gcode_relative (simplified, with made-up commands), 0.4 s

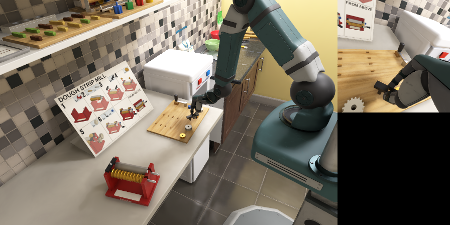R 515 4 907, 17 31 -93, 88 -48 0, 2, tips 15 34 124, 16 57 126, 7 44 69. Base. Camera -51 699 1585, 59 -55 -59, -72 -69 -8

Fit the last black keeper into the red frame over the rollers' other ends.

G91 G1 X-24.9 Y76.1 Z37.7 A-0.1 B1.5 C10.8 S0.2
M100 (middle) 0.1 0.2 -3.4
